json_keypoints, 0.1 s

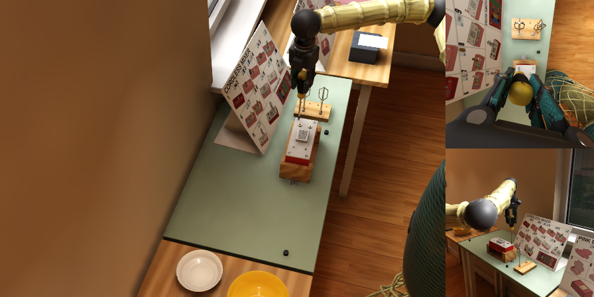R 631 -376 275, -2 -5 -100, -99 12 1, 31. Base. Camera 286 888 1393, 31 -60 -74, -91 -42 -4
{"arm": {"points": [632.4, -369.1, 395.2, 655.8, -378.7, 275.2, 605.4, -372.6, 275.6]}, "base": [0.0, 0.0, 0.000]}

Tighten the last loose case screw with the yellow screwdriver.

{"arm": {"points": [634.7, -369.6, 396.8, 652.3, -379.0, 276.6, 611.2, -373.3, 277.3]}, "base": [0.1, 0.0, 0.000]}
